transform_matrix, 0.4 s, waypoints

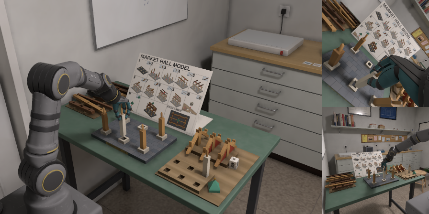R 505 129 140, 0 0 -100, 100 -1 0, 14, tips 12 25 104, 19 50 106, 3 52 105. Base. Camera -295 -701 803, 69 54 -48, 62 -79 0
matrix: 0.008 1.000 -0.003 0.505 1.000 -0.008 -0.002 0.129 -0.002 -0.003 -1.000 0.140; gripper: 0.014; thumb: 0.012 0.025 0.104; index: 0.019 0.050 0.106; middle: 0.003 0.052 0.105
base: 0.000 0.000 0.000

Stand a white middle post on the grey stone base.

matrix: 0.007 1.000 -0.002 0.505 1.000 -0.007 -0.001 0.129 -0.001 -0.002 -1.000 0.132; gripper: 0.000; thumb: 0.013 0.037 0.101; index: 0.018 0.041 0.103; middle: 0.004 0.049 0.103
base: 0.000 0.000 0.001
